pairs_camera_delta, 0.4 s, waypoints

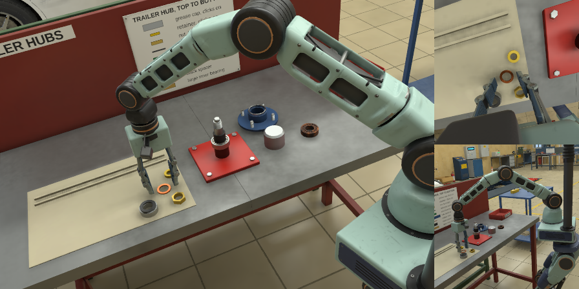R -146 98 1089, 12 77 62, 92 -32 21, 56. Base. Camera 1619, -13 -77 -62

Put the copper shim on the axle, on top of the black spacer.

position x=+1 y=+8 z=+6 | base forward=+0 left=+0 turn_left=+0.0
